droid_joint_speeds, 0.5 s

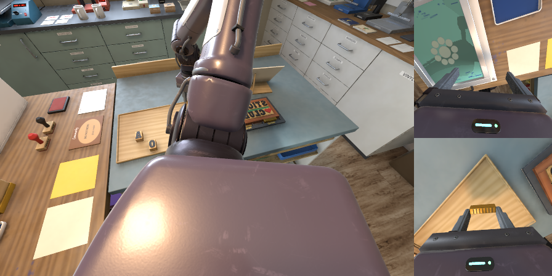R joints 14 135 -71 106 -32 30 14, 174 -635 939, 0 0 -100, -96 28 0, 59. L joints 121 18 -115 90 -76 29 160, 507 70 1037, 0 0 -100, 0 -100 0, 110. Torso joints 721. Base. Head -85 53. Camera 61 -77 1424, 5 -59 -80, -100 -9 0

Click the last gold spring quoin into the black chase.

[0.09, 0.30, -0.80, 0.20, 0.53, -0.01, -1.02, 0.58, 0.00, 0.00, 0.00, 0.00, 0.00, 0.00, 0.00, 0.00, 0.000, 0.000, 0.000, 0.000, 0.00, 0.00]
